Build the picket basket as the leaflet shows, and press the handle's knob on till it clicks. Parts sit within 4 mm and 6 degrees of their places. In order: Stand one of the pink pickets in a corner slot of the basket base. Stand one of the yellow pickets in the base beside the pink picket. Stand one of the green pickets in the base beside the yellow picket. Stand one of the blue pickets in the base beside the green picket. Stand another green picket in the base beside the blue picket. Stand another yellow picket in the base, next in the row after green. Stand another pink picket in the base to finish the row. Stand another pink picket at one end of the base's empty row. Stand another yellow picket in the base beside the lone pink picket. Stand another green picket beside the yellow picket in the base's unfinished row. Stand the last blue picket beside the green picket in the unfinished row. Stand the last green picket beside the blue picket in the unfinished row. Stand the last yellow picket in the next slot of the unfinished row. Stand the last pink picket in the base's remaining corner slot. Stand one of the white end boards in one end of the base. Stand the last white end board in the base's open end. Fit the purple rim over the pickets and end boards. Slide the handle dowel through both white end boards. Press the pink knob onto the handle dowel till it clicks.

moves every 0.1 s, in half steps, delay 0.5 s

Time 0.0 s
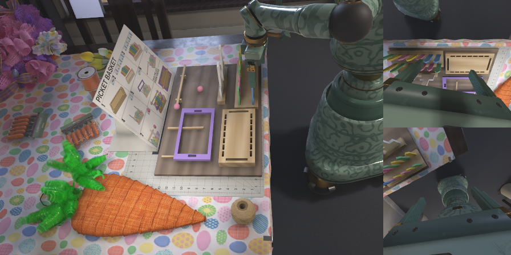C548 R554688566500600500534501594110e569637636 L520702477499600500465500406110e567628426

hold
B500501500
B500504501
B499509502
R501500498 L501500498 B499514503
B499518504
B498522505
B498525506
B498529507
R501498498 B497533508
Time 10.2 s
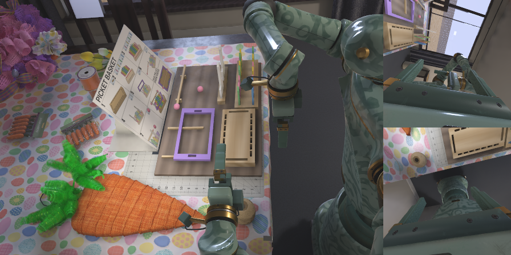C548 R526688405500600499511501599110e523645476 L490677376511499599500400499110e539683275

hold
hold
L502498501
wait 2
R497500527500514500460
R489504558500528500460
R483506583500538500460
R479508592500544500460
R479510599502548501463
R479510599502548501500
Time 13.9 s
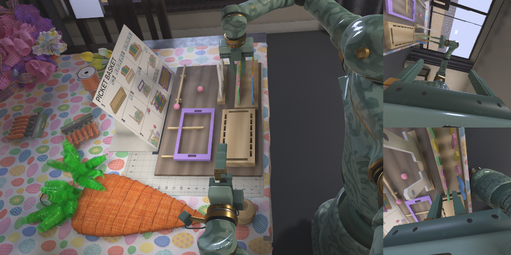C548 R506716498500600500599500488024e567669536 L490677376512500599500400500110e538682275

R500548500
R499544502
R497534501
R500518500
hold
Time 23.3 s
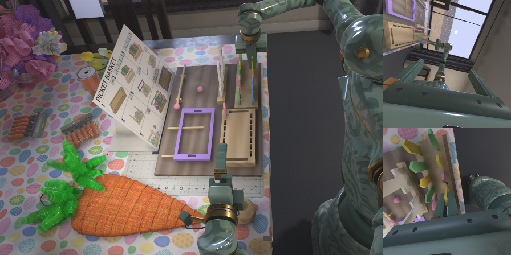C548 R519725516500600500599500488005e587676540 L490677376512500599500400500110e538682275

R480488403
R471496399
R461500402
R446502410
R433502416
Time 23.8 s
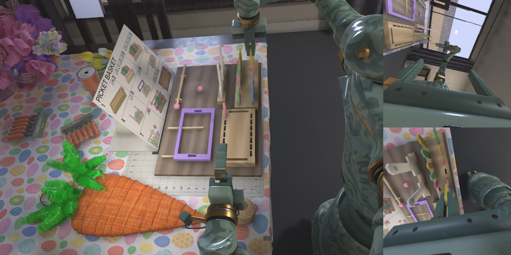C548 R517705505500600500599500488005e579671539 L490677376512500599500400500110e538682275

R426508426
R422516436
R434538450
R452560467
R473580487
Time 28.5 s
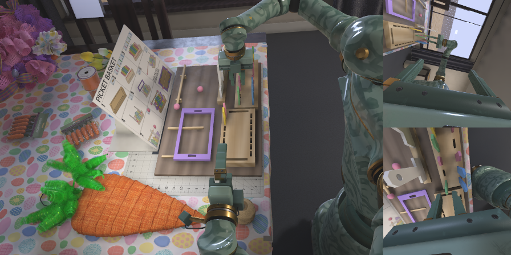C548 R504721489500600500599500489024e560673533 L490677376512500599500400500110e538682275

R500550500
R497548501
R500542500
R500534500
R500520500
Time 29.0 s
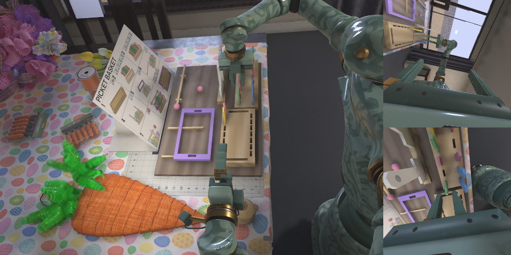C548 R504723490500600500599500488024e560674533 L490677376512500599500400500110e538682275

hold
hold
R502498501500500500476
hold
hold
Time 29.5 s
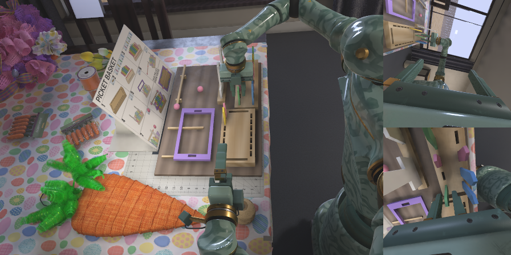C548 R503735490500600500599500488024e560679533 L490677376512500599500400500110e538682275

R500498500
hold
hold
hold
R502478501
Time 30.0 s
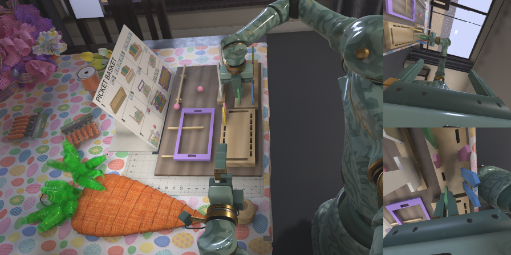C548 R503736490500600500599500488005e560679533 L490677376512500599500400500110e538682275

R502452501
R500430500
R501416498
R498408493
R494404485
R485422463
R475444443
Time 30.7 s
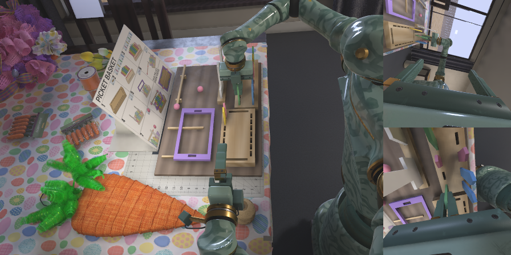C548 R503732490500600500599500488005e560677534 L490677376512500599500400500110e538682275

R464470425
R458488412
R457504408
R461516415
R470540437
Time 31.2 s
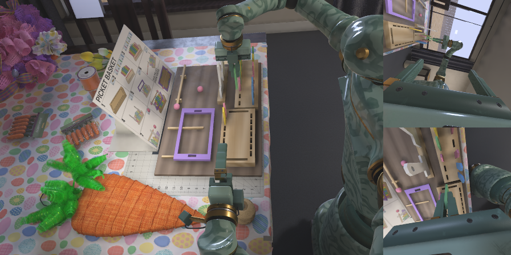C548 R502708486500600500599500488005e556667531 L490677376512500599500400500110e538682275

R480562459e470544475
R489580488e487556494
R496588505
R502574513499498502500
R502552511
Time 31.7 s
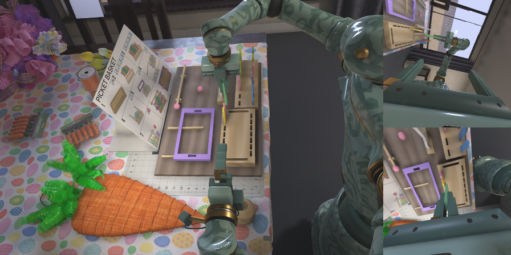C548 R491705463501600501599499488005e537664516 L490677376512500599500400500110e538682275

R503526505
hold
hold
hold
hold
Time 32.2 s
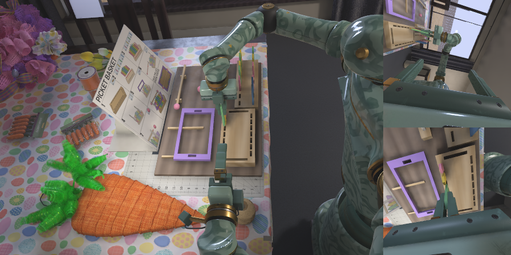C548 R488726460500600500599500489005e534677514 L490677376512500599500400500110e538682275

hold
R502498501
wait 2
R500504500500500500506
R498512499
R498516499
R500516500
R503520499
R503522499
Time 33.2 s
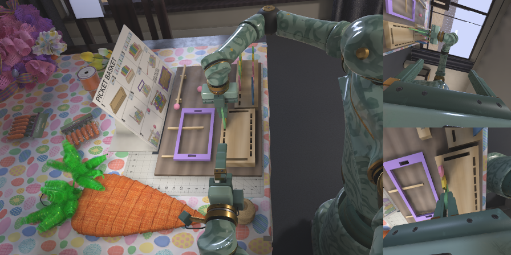C548 R488729460500600500599500489005e535679515 L490677376512500599500400500110e538682275

R500516500
hold
hold
hold
R502500501500500500519
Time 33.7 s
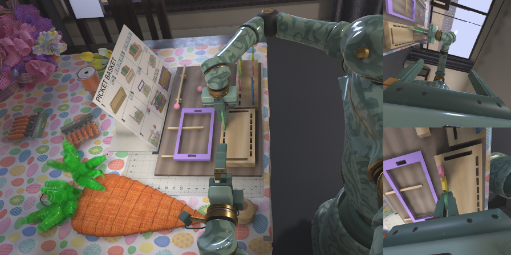C548 R488733460500600500599500489005e534681514 L490677376512500599500400500110e538682275

hold
hold
R500498500
R500484500
R500460500
R504438501
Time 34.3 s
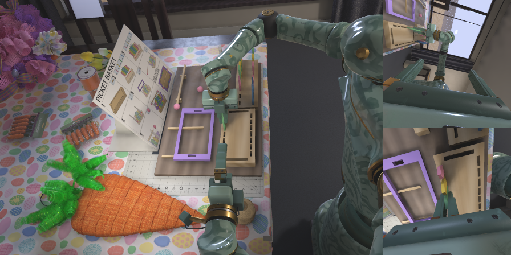C548 R488735460500600500599500489007e535682514 L490677376512500599500400500110e538682275

R505426504
R513432513
R528452524
R544472540
R555488555500502500500
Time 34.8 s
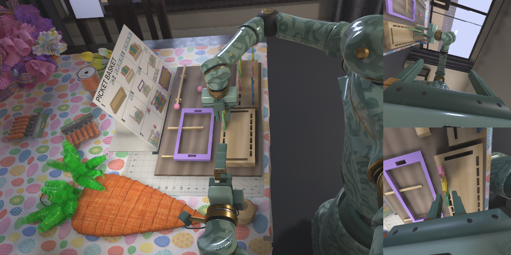C548 R487732460500600500599500489024e534680514 L490677376512500599500400500110e538682275

R565498564
R570500568
R568500567
R565500564
R554506552
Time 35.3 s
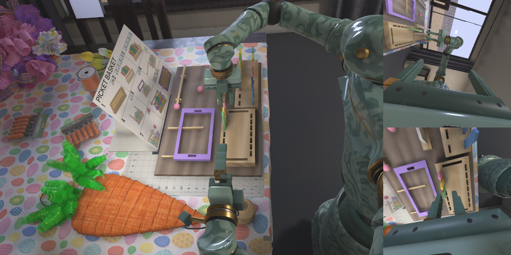C548 R493717466500600500599500489024e540672520 L490677376512500599500400500110e538682275

R537514536
R519514519
R508506507
hold
hold
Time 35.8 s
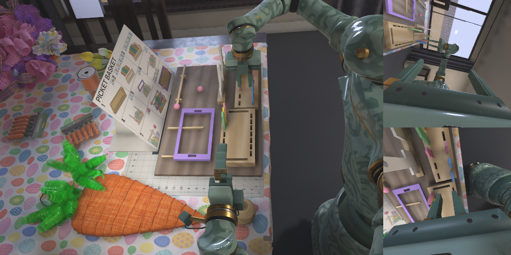C548 R511717483499600500599501488024e561672534 L490677376512500599500400500110e538682275

R500500500
hold
hold
R501500498
hold
